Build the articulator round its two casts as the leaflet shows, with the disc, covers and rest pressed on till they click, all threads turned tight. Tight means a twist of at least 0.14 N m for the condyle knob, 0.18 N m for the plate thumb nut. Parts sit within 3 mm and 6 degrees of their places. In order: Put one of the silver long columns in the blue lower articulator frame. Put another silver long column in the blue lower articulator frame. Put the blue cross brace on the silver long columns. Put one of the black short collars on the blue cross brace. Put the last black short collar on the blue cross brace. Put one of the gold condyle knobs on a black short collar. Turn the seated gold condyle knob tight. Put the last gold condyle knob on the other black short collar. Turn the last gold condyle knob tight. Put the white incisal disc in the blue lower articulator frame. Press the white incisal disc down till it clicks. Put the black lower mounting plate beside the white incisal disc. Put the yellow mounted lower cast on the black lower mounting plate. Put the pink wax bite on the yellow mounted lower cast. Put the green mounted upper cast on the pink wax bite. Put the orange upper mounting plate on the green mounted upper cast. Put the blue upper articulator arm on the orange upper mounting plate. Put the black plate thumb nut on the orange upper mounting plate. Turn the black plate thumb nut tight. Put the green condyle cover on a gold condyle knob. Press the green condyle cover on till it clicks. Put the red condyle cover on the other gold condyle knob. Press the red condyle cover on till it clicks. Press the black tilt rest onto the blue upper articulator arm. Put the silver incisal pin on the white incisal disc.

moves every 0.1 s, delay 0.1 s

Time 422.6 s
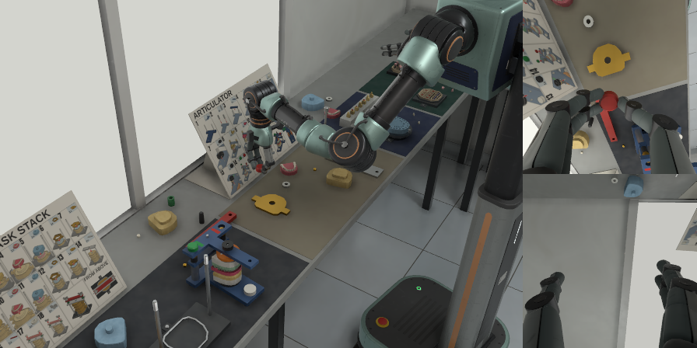C536 R618723740430525567434512426126t500425646i512574647m488574647e719724651 L499762612501600500555500417018t500518645i512484646m488483647e555710555

hold
hold
hold
B503501504
B510506516
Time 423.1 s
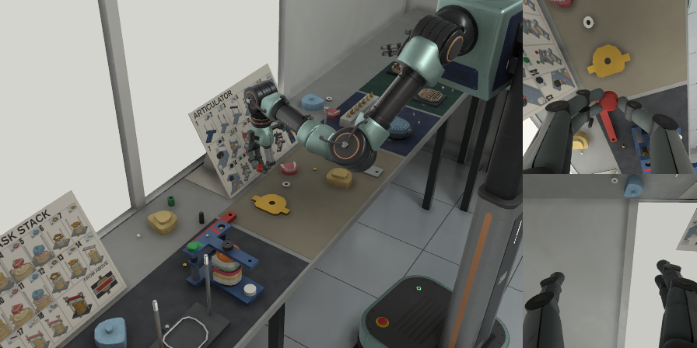C536 R618723740430525567434512426126t500425646i512574647m488574647e719725652 L500762612500600500555500417018t500518645i512484646m488483647e555710555

B520514533
B528521549
B535526560
B539529565
B540530568
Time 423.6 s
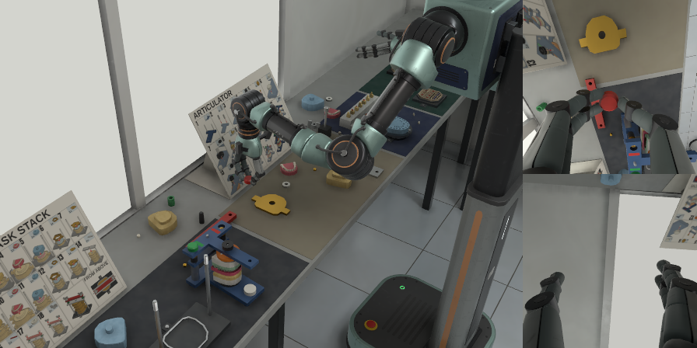C536 R583723735420524555446512416126t500425646i512574647m488574647e692725665 L486762590500600500568500426018t500518645i512484646m488483647e548710540

B536527563
B529522551
B522516538
B511509521
hold
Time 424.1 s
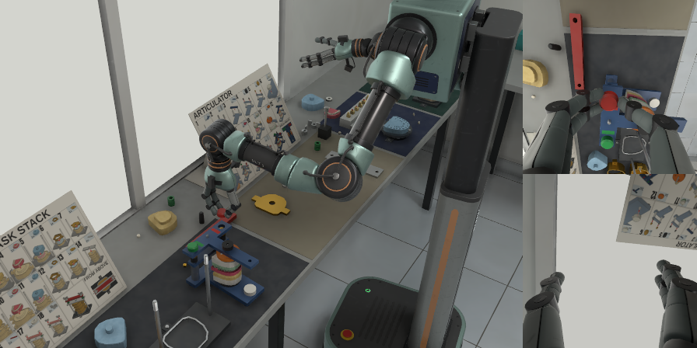C536 R540723720411525539463512408126t500425646i512574647m488574647e666724672 L472763559501600501581500441018t500518645i512484646m488483647e545710524

hold
hold
hold
hold
Lt500481492m500517493
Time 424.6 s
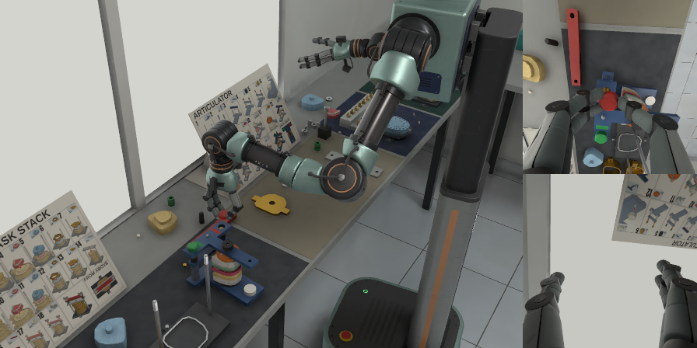C536 R541723721411524538464512408126t500425646i512574647m488574647e666725672 L474762559500600500581500441018t500518645i512484646m488483647e545710525

hold
hold
hold
hold
L500504501499503500500
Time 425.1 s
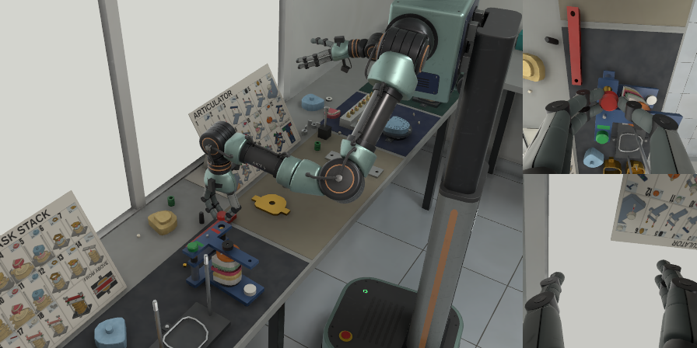C536 R540723720411524538464512408126t500425646i512574647m488574647e666724672 L473762559500600500581500441018t500518645i512484646m488483646e545710525

L499509501498506500500
L500509500499505500500
L501506500
L502504500
L502502500
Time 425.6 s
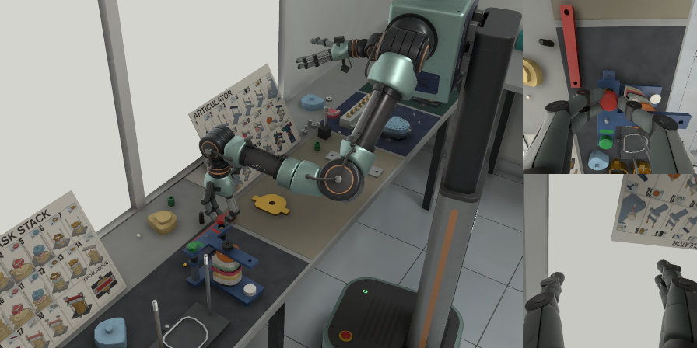C536 R540723720411525538464512408126t500425646i512574647m488574647e666724672 L473766559500600499577499436018t500518645i512484646m488483646e545713528

hold
hold
hold
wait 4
L501498499
hold
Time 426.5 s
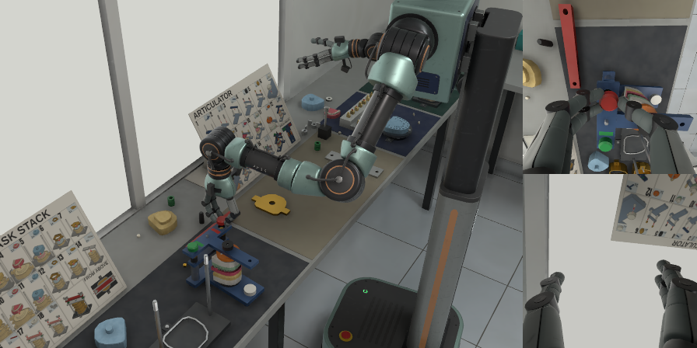C536 R540723720411525538464512408126t500425646i512574647m488574647e666724672 L473767559500600499577499436018t500518645i512484646m488483646e545713528

hold
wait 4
L501500500
L500502501
L500504502
L501504502
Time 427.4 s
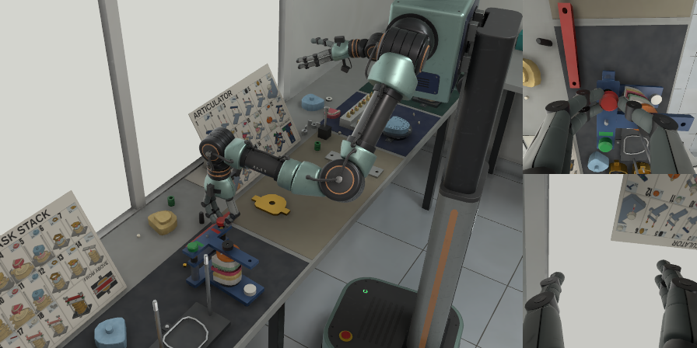C536 R540723720411525538464512408126t500425646i512574647m488574647e666724672 L472768559501600499577499436018t500518645i512484646m488483646e545713528

L501504501500500501500
L501504500
L501503500
L501503500
L501502500
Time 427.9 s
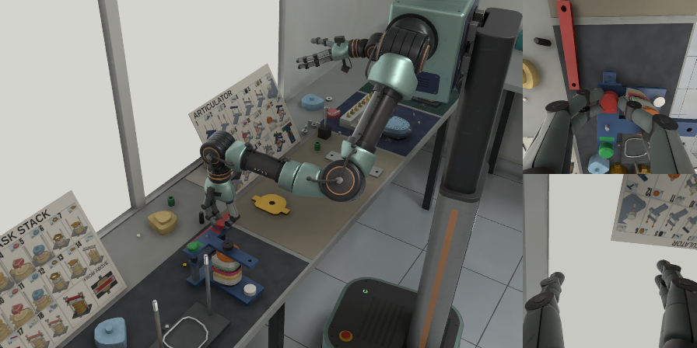C536 R540723720411525538464512408126t500425646i512574647m488574647e666724672 L472770559500600499577500436018t500518645i512484646m488483646e546714529

hold
hold
Lt500490496i500508497m500509497
Lt500499500i500501500m500501500
Lt500501500i500499500m500499500
Lt500502500i500497500m500497500
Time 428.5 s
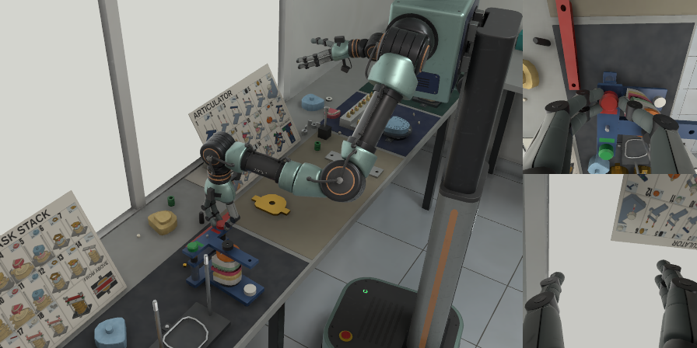C536 R540723720411525538464512408126t500425646i512574647m488574647e666724672 L472771559500600499577500436021t500520645i512483647m488482647e546714529

Lt500503500i500496500m500496500
Lt500505500i500493500m500493500
Lm500493500
Li500496500
Lm500499500
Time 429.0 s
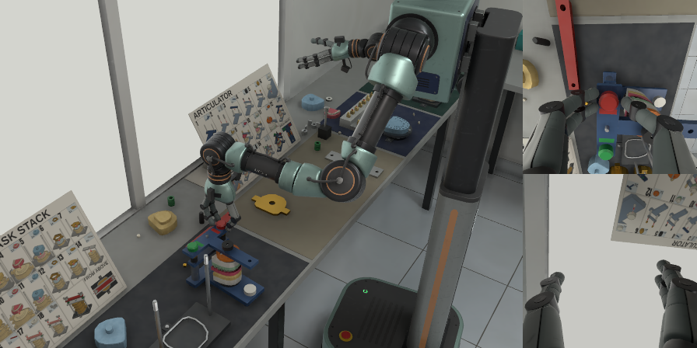C536 R540723720411525538464512408126t500425646i512574647m488574647e666725672 L472771559500600499577500436033t500525645i512476647m488475647e546714529

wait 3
L501494501t500509500i500491500m500492500
L501485501t500517500i500483500m500483500
L503481496500502500500t500524500i500476500m500476500
L506485489501505501500t500526500i500473500m500473500
L509491482502509501500t500527500i500473500m500472500
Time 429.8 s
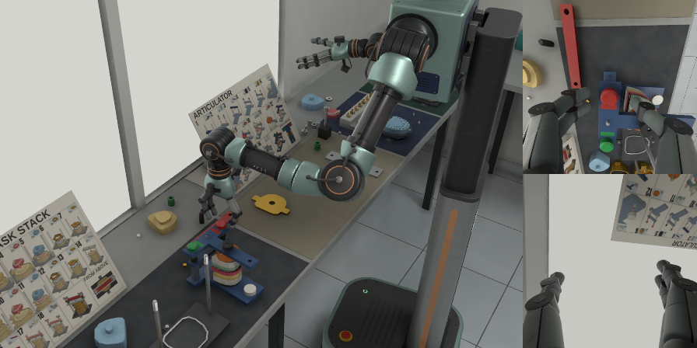C536 R540723720411525538464512408126t500425646i512574647m488574647e666724672 L473765558500600499576500434072t500545646i512456647m488456647e546711524

L511496477502512501500t500526499i500474499m500474499
L511498475502513501500t500517499i500483499m500483499
L512499475502513501500
L511499477502512502500
L510499480502510502500
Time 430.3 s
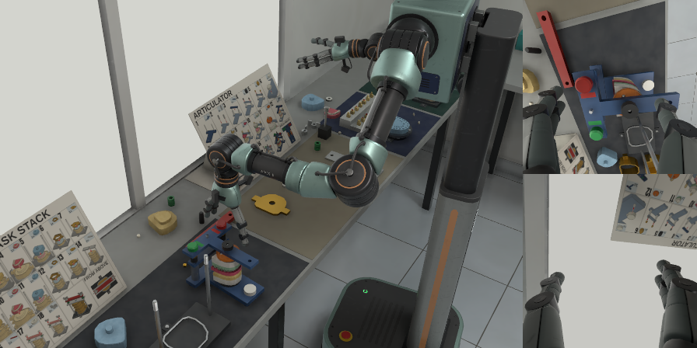C536 R540723720411524538464512408126t500425646i512574647m488574647e666725672 L478764546498600503560504420126t500575645i512426646m488426646e549694506

L507498487501507501500
hold
hold
hold
L501499500
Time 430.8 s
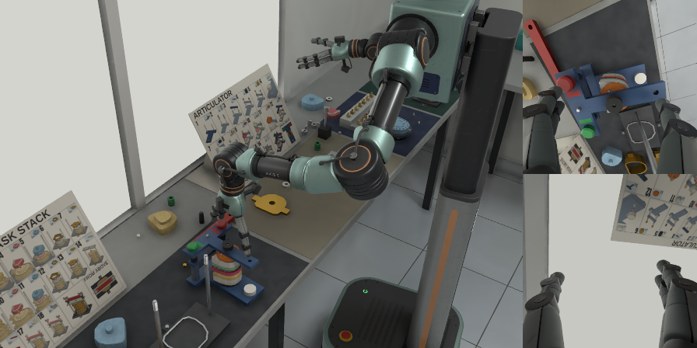C536 R540723720411525538464512408126t500425646i512574647m488574647e666725672 L480764541497600505553506415126t500575645i512426646m488426646e549686502

L501500500
L501504500
L501509500
L501510500
L502507501
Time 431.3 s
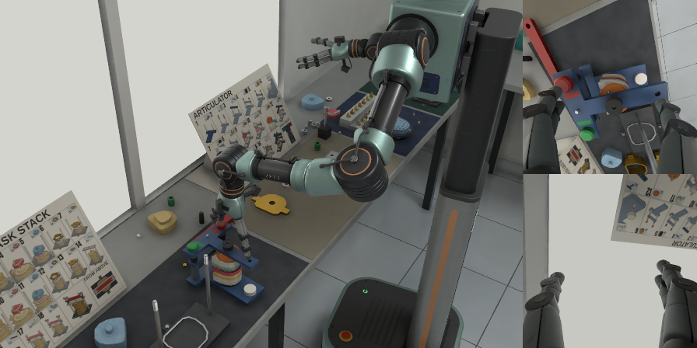C536 R540723720411525538464512408126t500425646i512574647m488574647e666725672 L480767541497600505553506415126t500575645i512426646m488426646e551691504

L502506501
L502506501
L501506500
L501506499t500500501
L501506500499500499500i500502501
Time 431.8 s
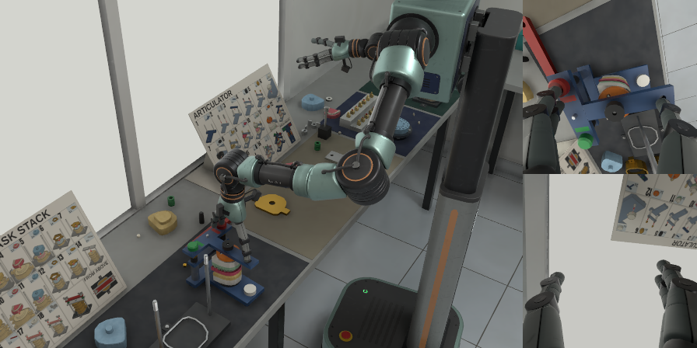C536 R541722720411524538464512408126t500425646i512574647m488574647e666724672 L480769542496600505552506415126t500576645i512424646m488426646e551693505

Lt500499501
hold
L501507499i500503502
hold
L501509499i500504502
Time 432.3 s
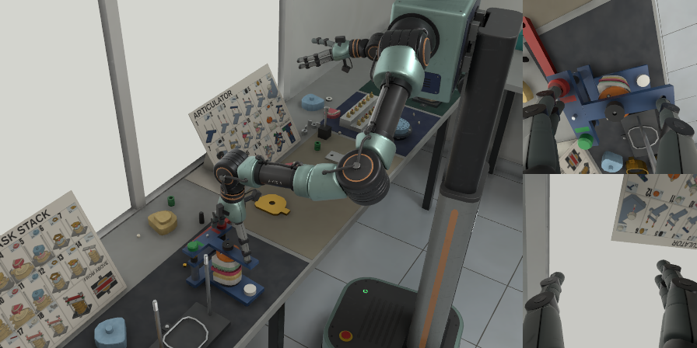C536 R541723720411524538464512408126t500425646i512574647m488574647e666724672 L480769542496600505552506415126t500576645i512424646m488426646e551694505

L501512498498500499500
L502515497t500498501
L502518496498499498500i500505502
L502521496497499498500
L502523495i500507503
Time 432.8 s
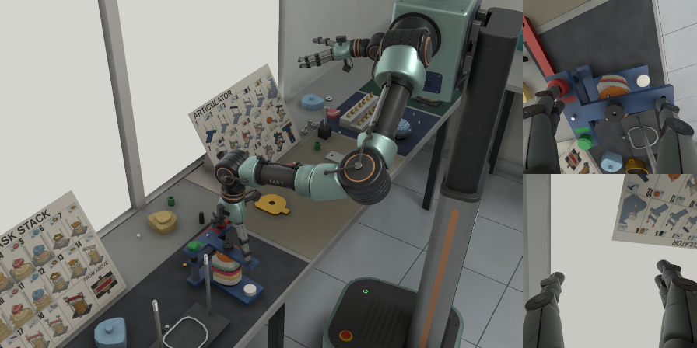C536 R542722721411524538464512408126t500425646i512574647m488574647e666724672 L480770542496600504553506415126t500576645i512423645m488426646e551695506

Lt500498501i500508504
L501523495497500497500
Li500510505
Li500511505
L501522496t500497500i500512505
L501516497498500498500i500512505
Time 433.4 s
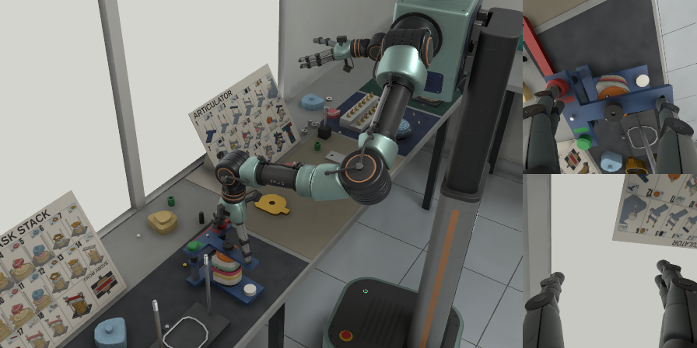C536 R542723721411524538464512408126t500425646i512574647m488574647e666725672 L480770541496600504552506415126t500576645i512422645m488426646e551695506

L500509498t500497501i500513506
L500503499499500498500t500496502i500513506
L500496500499500499500i500513505
L501486501i500512504
L502479501
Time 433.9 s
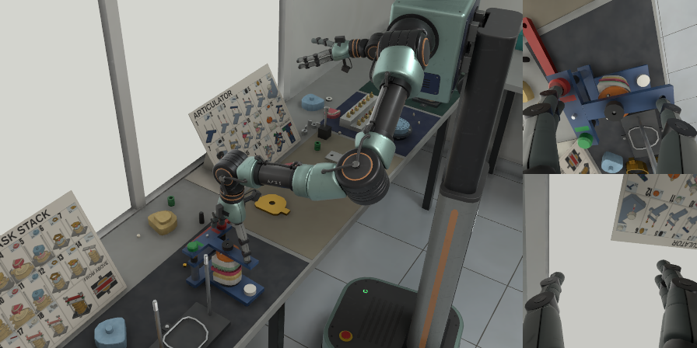C536 R540723720411525538464512408126t500425646i512574647m488574647e666725672 L479768541497600506552507415126t500574646i512429649m488426646e550690503

L502483500499500500500t500501500i500500499
Lt500502499i500493497
Li500491496
hold
L501499501t500501500i500496499
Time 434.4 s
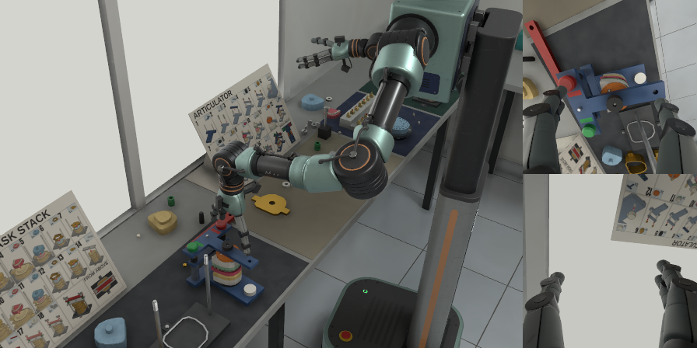C536 R540722720411524538464512408126t500425646i512574647m488574647e666725672 L480763541497600505552506415126t500574645i512429647m488426646e549686502

hold
L501494502500499500500t500491500i500509500m500509500
L500484504500498500500t500488500i500512500m500512500
L498480509500495500500t500489500i500511500m500511500
L494484517500490500500t500492499i500510499m500511499
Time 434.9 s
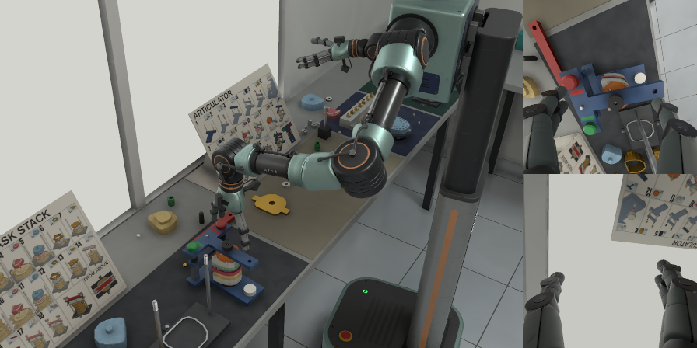C536 R540722720411524538464512408126t500425646i512574647m488574647e666725672 L479759542497600504554505416112t500565646i512436647m488436647e547683501

L490491526500485499500t500493500i500511500m500511500
L487499533500482499500t500494500i500511500m500511500
L484506541499478499500t500494500i500512500m500512500
L482512546499475499500t500493500i500511500m500512500
L481515548499474499500t500492500i500511500m500512500
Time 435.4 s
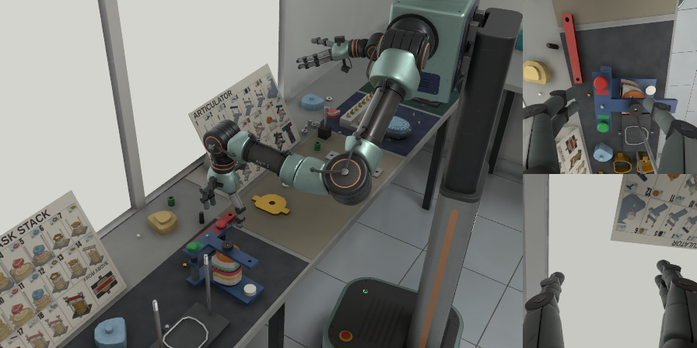C536 R540723720411525538464512408126t500425646i512574647m488574647e666725672 L472758559498600503579504438085t500555646i512453647m488453647e543710525

L481518548499474499500t500492500i500512500m500512500
L482520547499474499500t500491500i500512500m500512500
L483522545499475499500t500491500i500512500m500512500
L483524543499476500500t500491500i500512500m500512500
L485527540499478500500t500489500i500513500m500512500
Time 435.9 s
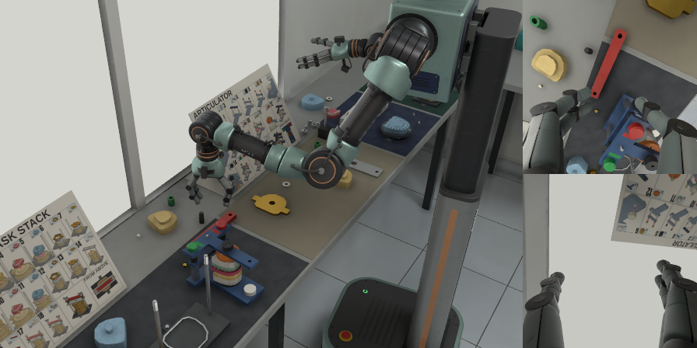C536 R540723720411525538464512408126t500425646i512574647m488574647e666724672 L462769584500600501598500482055t500542646i512470647m488470647e536719559

L487528534499481500500t500488500i500506500m500505500
L490527526499485500500t500488500i500506500m500505500
L493525518500489501500t500488500
L496523510500494501500t500496499i500505499m500505499
L499517504500497501500t500485495i500513496m500514496
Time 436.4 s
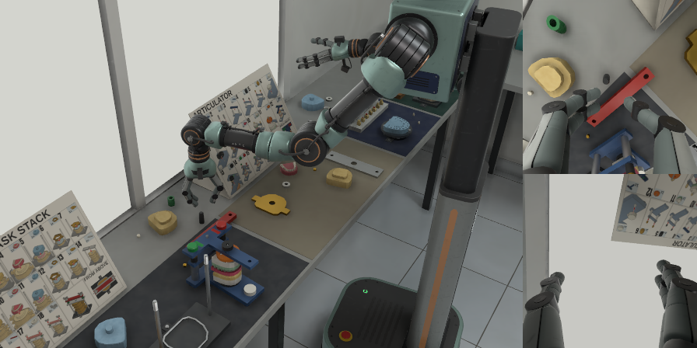C536 R540723721411525538464512408126t500425646i512574647m488574647e666724672 L456784599501600500599500511028t500525646i512480647m488480647e531716574

L500507502t500497499i500502499m500502499
L501502500t500487496i500507497m500507497
Lt500502502i500493502m500493502
Lt500503502i500494502m500494502
hold
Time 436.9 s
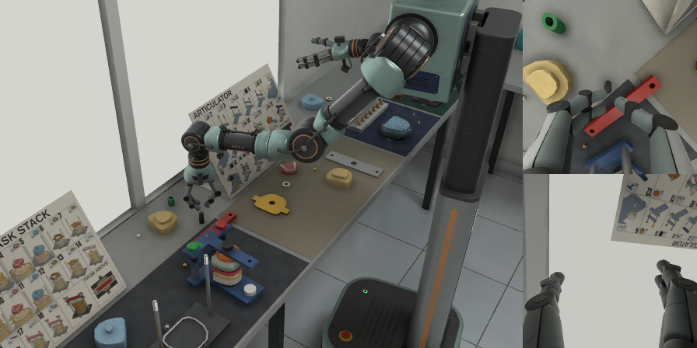C536 R540723720411525538464512408126t500425646i512574647m488574647e666724672 L456788600500600500599500512014t500516644i512485645m488485645e530716575

hold
hold
L500509502
L500518504
L500520504
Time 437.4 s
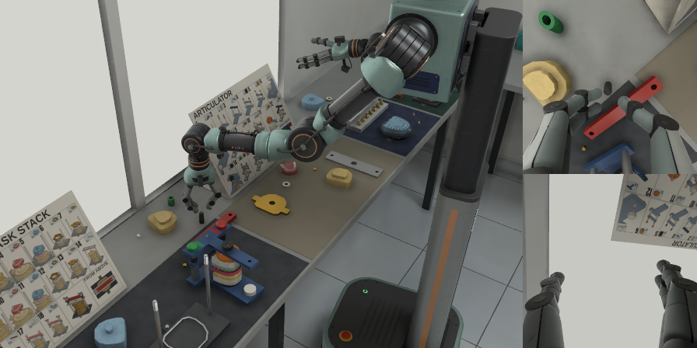C536 R540723720411525538464512408126t500425646i512574647m488574647e666724672 L456792601500600500599500512022t500520645i512481647m488481646e529714577

L500516501
L501509500
L501502500500499500500
hold
Lt500497500i500504500m500504500
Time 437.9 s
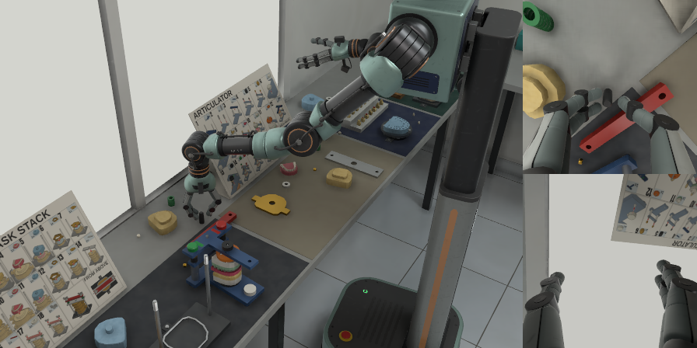C536 R540723720411525538464512408126t500425646i512574647m488574647e666724672 L455796601500600500599500513022t500520645i512481647m488481646e527713579

Lt500496500i500505500m500505500
Lt500496500i500505500
Lt500496500i500505500m500505500
Lt500496500i500505500m500505500
Lt500496500i500505500m500505500
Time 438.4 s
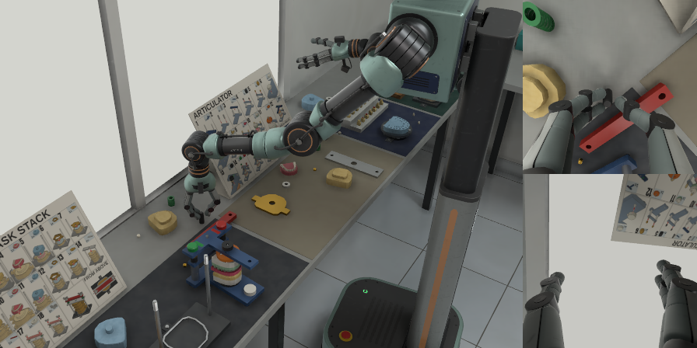C536 R540723720411525538464512408126t500425646i512574647m488574647e666724672 L455796601500600500599500513010t500514645i512488647m488487647e527713579

Lt500496500i500505500m500505500
Lt500501500i500506500m500505500
Lt500499499i500501499m500501499
Lt500494498i500503498m500503498
Lt500488496i500505497m500505497
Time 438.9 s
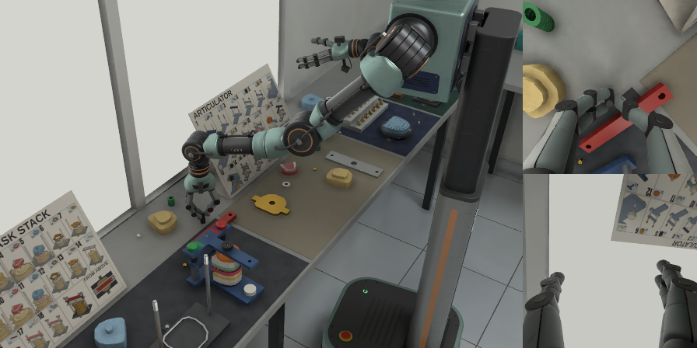C536 R540723720411525538464512408126t500425646i512574647m488574647e666724672 L455796601500600500599500513005t500513645i512491647m488491646e527713579

Lt500487495i500508497m500508497
Lt500490495i500509496m500508497
Lt500490496i500510496m500509497
hold
hold
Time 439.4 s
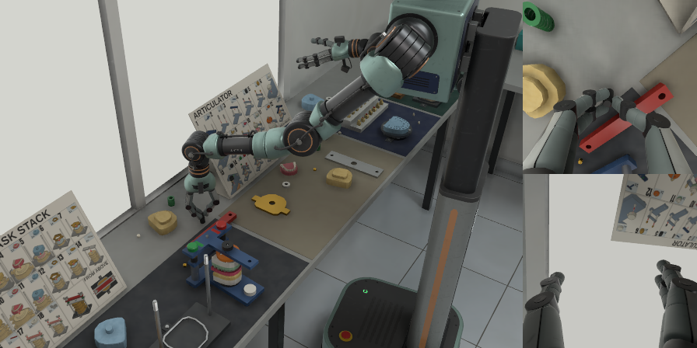C536 R540723720411525538464512408126t500425646i512574647m488574647e666724672 L455796601500600500599500513002t500511645i512492646m488492646e527713579

hold
hold
L501487499
L501475498
L503468493500497500500
L504466486500494500500
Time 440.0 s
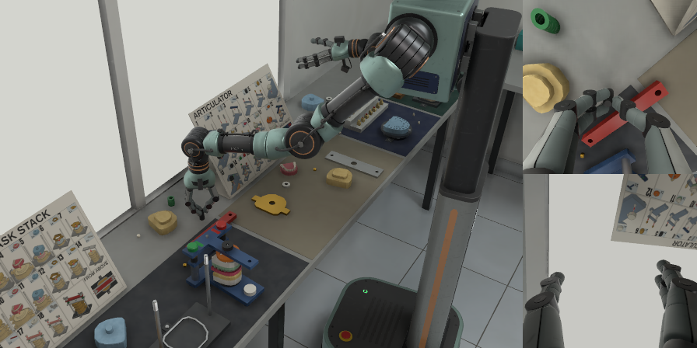C536 R540723721411525538464512408126t500425646i512574647m488574647e666724672 L455790601500600500599500513002t500511645i512492646m488492646e530715575

L504466478500491500500
L505466472500489499500
L507466466500486499500
L508466462499484499500
L508468459499483499500
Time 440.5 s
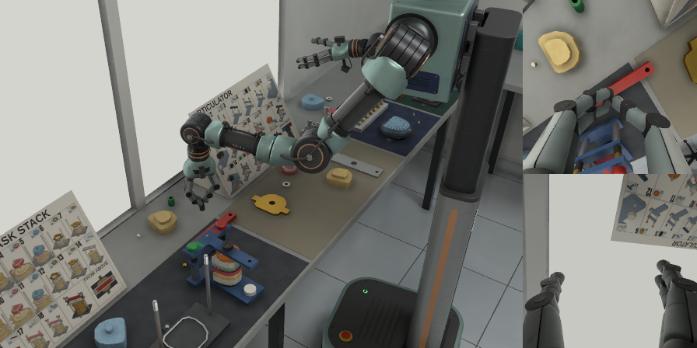C536 R540723720411525538464512408126t500425646i512574647m488574647e666724672 L458772586500600499594500533002t500511645i512492646m488492646e533718560

L508470458500482500500
L509471456500481500500
L509474456499481499500
L508479457499482499500
L508486463500484499500
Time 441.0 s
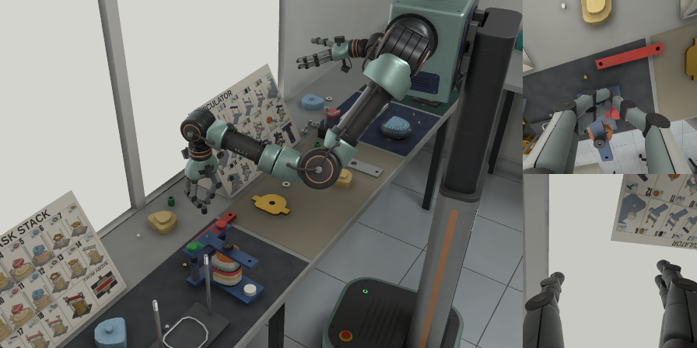C536 R540723720411524538464512408126t500425646i512574647m488574647e666724672 L461757564501600498578500563002t500511645i512492646m488492646e535711536

L507494468500486500500
L505502475499489500500
L504510484499493500500
L503513493
L502510498500499500500
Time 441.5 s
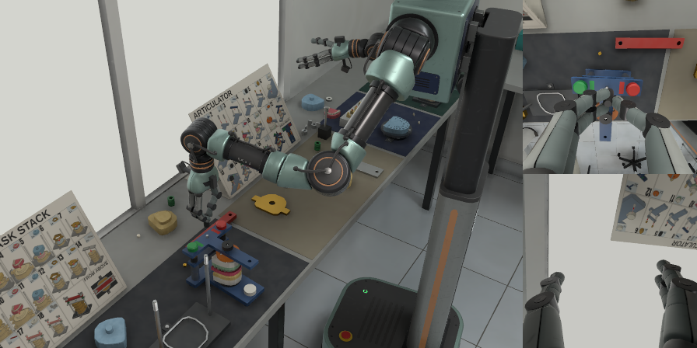C536 R540723720411524538464512408126t500425646i512574647m488574647e666725672 L464758550502600498564500577002t500511645i512492646m488492646e538707526

L501504500
hold
hold
L501499500
hold
hold
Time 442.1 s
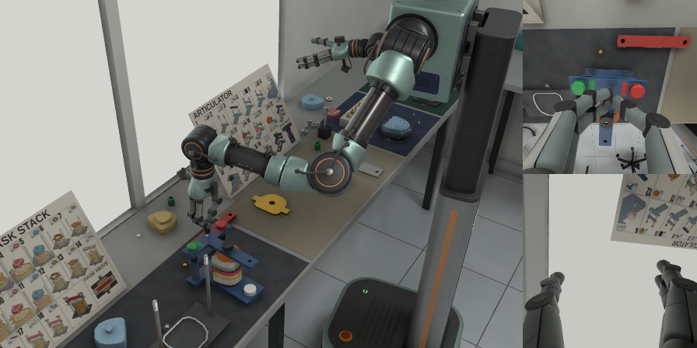C536 R540723720411525538464512408126t500425646i512574647m488574647e666724672 L464760550502600498564500577002t500511645i512492646m488492646e538707526

hold
L502500500
L502501500498500501500
L502503500497501502500
L502503500498501502500
L502503500499500502500
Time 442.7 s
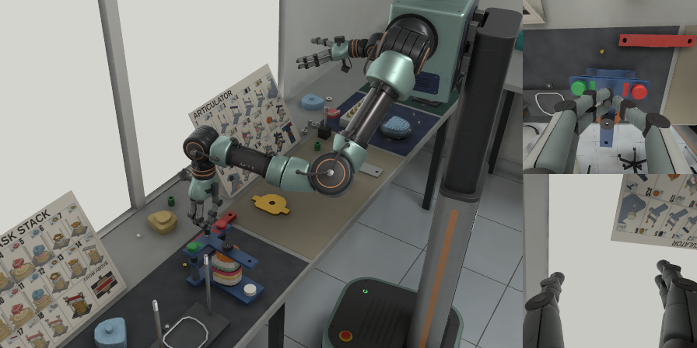C536 R540723720411525538464512408126t500425646i512574647m488574647e666724672 L464762549500600495564504577002t500511645i512492646m488492646e539708526

L501503500499500501500
L501503500
L501502500
L501503500
L501503500
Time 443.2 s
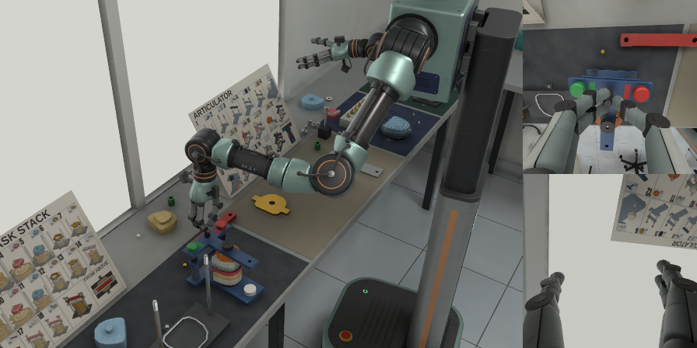C536 R540723720411525538464512408126t500425646i512574647m488574647e666724672 L464764549499600495564505577002t500511645i512492646m488492646e540709527

L501502500
hold
hold
L502502500
L502505500
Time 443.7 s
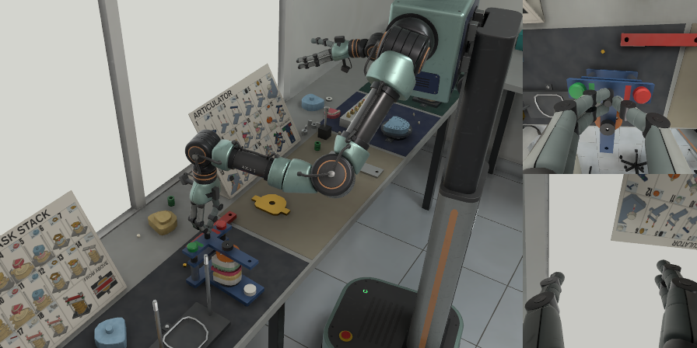C536 R540723720411525538464512408126t500425646i512574647m488574647e666724672 L464765549499600495564505577002t500511645i512492646m488492646e540709528

L502507500
L501508500
L501508500
hold
hold
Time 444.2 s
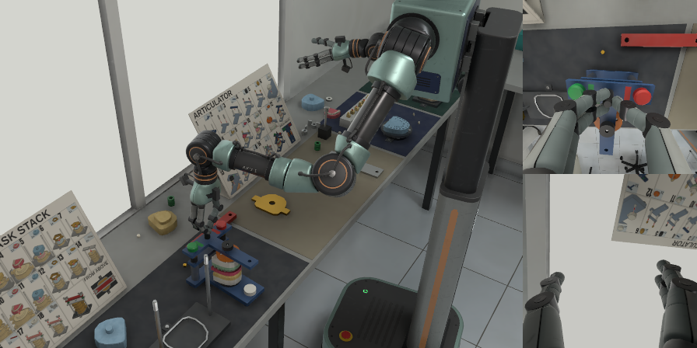C536 R541723721411524538464512408126t500425646i512574647m488574647e666724672 L464765550498600494564505577001t500510645i512492646m488492646e540710528

L502502500
L502498500500500500500
L501498500
hold
hold
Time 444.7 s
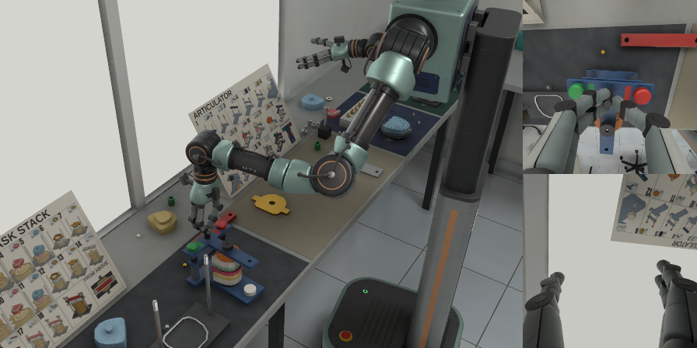C536 R540723720411525538464512408126t500425646i512574647m488574647e666725672 L464765549498600494564505576001t500511645i512492646m488492646e540710528

Lt500492497i500507498m500505498
Lt500498499i500502499m500502499
Lt500501500i500499500m500499500
Lt500502500i500498500m500498500
Lt500503500i500497500m500497500
Lt500504500i500496500m500496500
Lt500507500i500491500m500490500
Lt500505500i500490499m500490500
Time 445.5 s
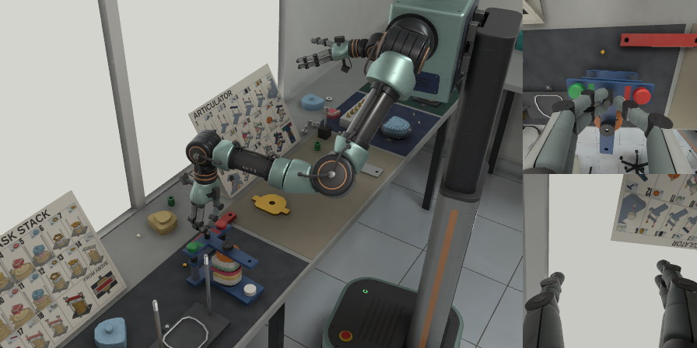C536 R540723720411525538464512408126t500425646i512574647m488574647e666724672 L464765549498600494564505576010t500515645i512488647m488488646e540709528

Li500494500m500494500
Li500499500m500499500
L501496501i500499500m500499500
L501485501t500497499i500502499m500503499
L501472500500499500500t500499500i500502500m500502500
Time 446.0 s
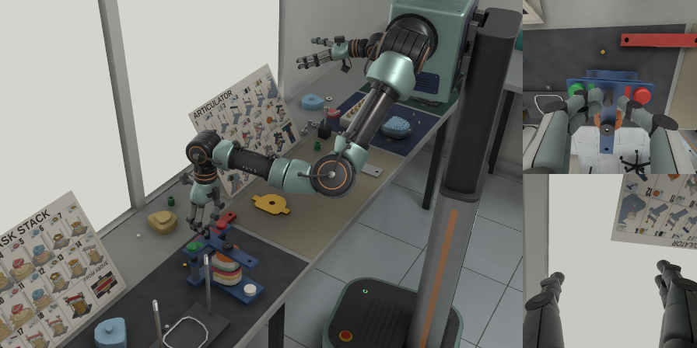C536 R540723720411525538464512408126t500425646i512574647m488574647e666724672 L464764550498600494564505577021t500519645i512481646m488481646e540709527

L501465499500496500500t500497499i500503499m500503499
L502466500501491500500t500493498i500506499m500505499
L502475500501486501500t500501501i500500501m500500501
L501486500501482501500t500499500i500501500m500501500
L501497500501478500500t500504502i500498501m500498501
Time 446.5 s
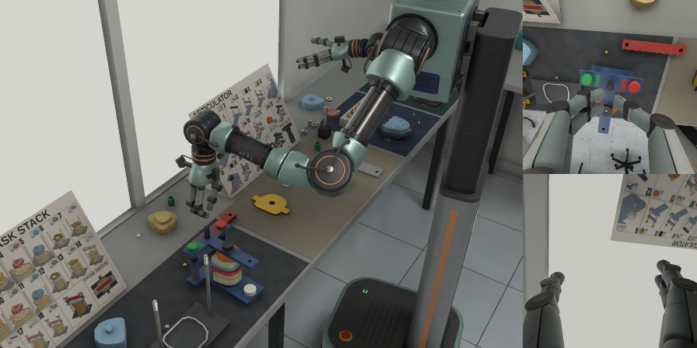C536 R540723720411524538464512408126t500425646i512574647m488574647e666724672 L464749549498600495551505586014t500515644i512484646m488484646e537703522

L501503499502473500500
L501508499502470501500
L501509499501470501500t500501500
L501508500501475500500
L501506500501482500500
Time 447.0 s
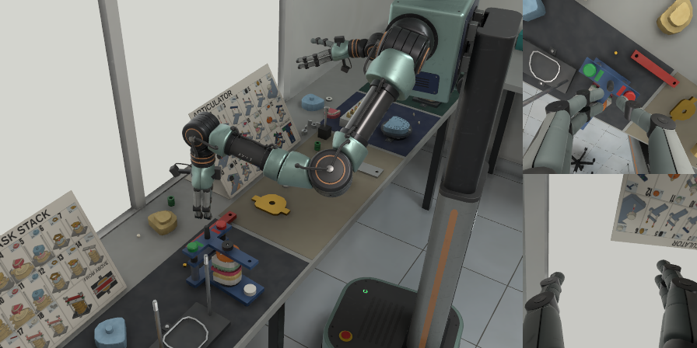C536 R540723720411525538464512408126t500425646i512574647m488574647e666724672 L464752549500600497504503600017t500518646i512483647m488483647e538704523

L501503500500490500500
hold
hold
hold
B499496496
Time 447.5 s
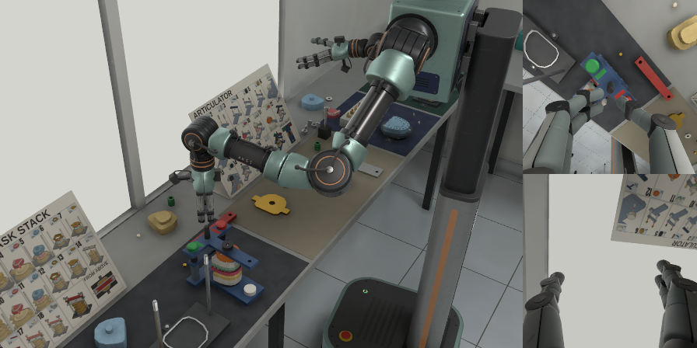C536 R540723720411525538464512408126t500425646i512574647m488574647e666724672 L463754549500600498491502600017t500518645i512483647m488483647e538704523

B496488489
B493479480
B490470472
B488462464
B485454457
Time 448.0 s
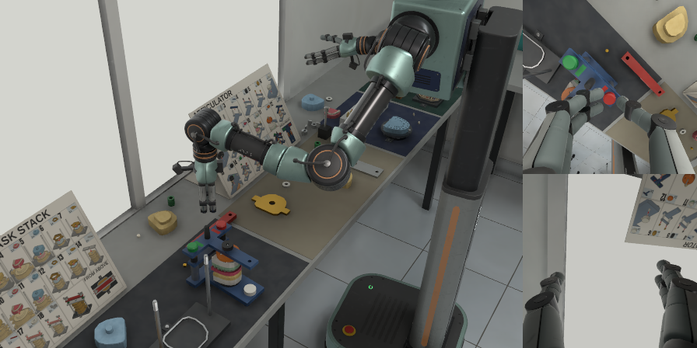C536 R554723732414525544457512410126t500425646i512574647m488574647e680724678 L466754567500600498498502600017t500518645i512483647m488483647e540704539

B482449452
L502498500 B480445447
B479440442
B478438440
B476435438
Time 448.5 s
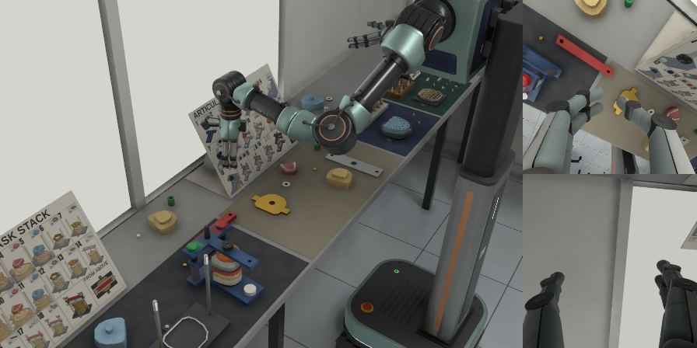C536 R602723764424525560441512420126t500425646i512574647m488574647e715724686 L483754619500600498517502598017t500518645i512483647m488483647e550704579

B475434436
B476433435
B476435437
B477437440
B479441443
